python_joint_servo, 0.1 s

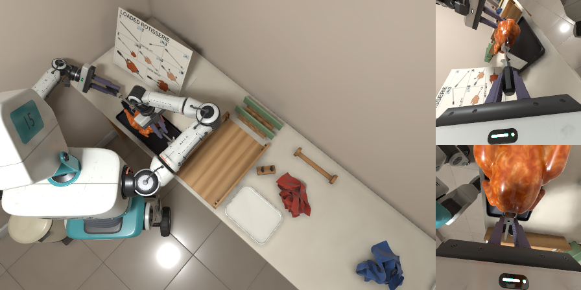R joints 103 46 -109 118 -79 97 23, 331 -249 100, -23 -27 -94, 74 -67 0, 24. L joints 66 14 -67 35 -48 83 -152, 553 -15 87, -24 -90 -36, -49 43 -76, 27. Torso joints 395. Base. Camera -128 -398 1286, 32 -9 -94, -2 -100 9
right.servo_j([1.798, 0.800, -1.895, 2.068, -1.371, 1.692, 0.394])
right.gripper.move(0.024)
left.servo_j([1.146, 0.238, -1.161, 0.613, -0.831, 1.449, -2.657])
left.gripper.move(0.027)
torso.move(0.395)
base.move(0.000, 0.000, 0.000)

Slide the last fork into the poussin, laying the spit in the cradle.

right.servo_j([1.787, 0.801, -1.900, 2.068, -1.385, 1.682, 0.394])
right.gripper.move(0.001)
left.servo_j([1.132, 0.244, -1.160, 0.622, -0.830, 1.429, -2.658])
left.gripper.move(0.000)
